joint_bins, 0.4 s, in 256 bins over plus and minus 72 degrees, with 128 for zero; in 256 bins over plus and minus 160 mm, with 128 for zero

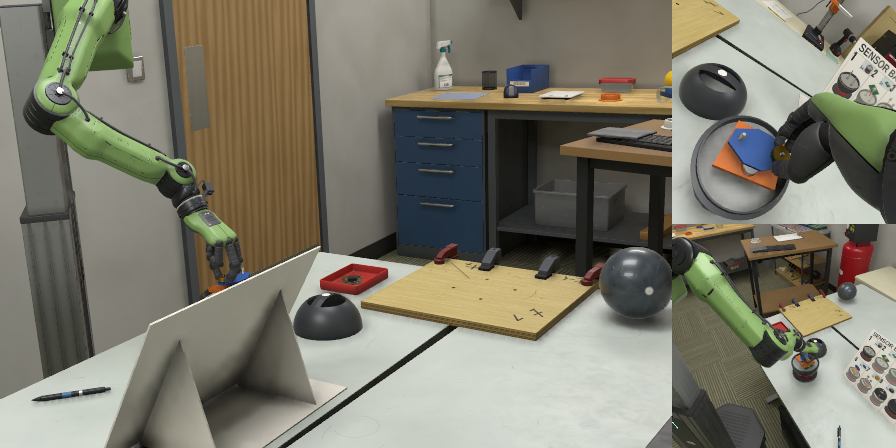R joints -36 48 95 -46 88, 267 -501 882, 1 0 -100, 60 -80 0, 17, tips 14 30 124, 24 62 125, 7 62 125, -10 41 59. Torso joints 904. Base. Camera 133 -2298 1446, 20 95 -25, 97 -22 -5

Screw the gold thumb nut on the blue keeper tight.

147 116 126 82 157 6 130 130 127 128 127 127 128 127 127 128 128 127 128 128 128 128
